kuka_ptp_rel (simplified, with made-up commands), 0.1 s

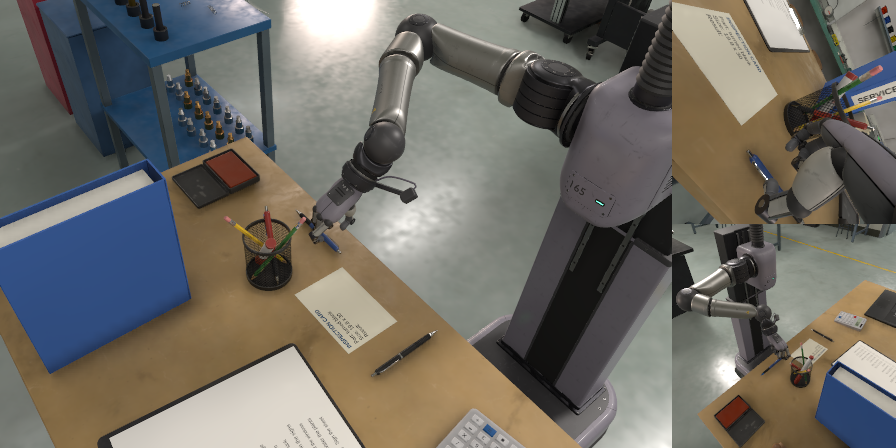R joints 98 85 73 127 -129 -61 49, 452 -277 30, 1 -15 -99, 100 2 0, 25, tips 14 14 91, 13 65 92, 6 36 62, -8 34 55. Torso joints 727. Camera 944 318 844, -45 -54 -71, -79 62 3

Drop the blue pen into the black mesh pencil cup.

PTP_REL {A1 -0.82, A2 -0.28, A3 -0.80, A4 -0.15, A5 -1.52, A6 0.89, A7 1.13}
GRIP(18.1)
